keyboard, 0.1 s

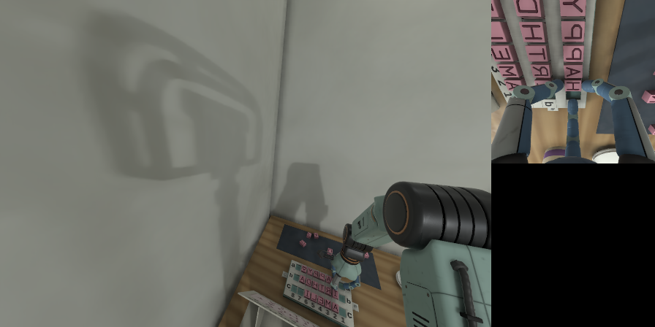R 371 709 378, 0 100 -1, 83 1 56, 32, tips 0 -26 147, 21 12 146, -20 11 145. Base. Camera 742, 0 44 90, 100 0 0

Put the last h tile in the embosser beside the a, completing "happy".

> z4 thumb 0 -1 0
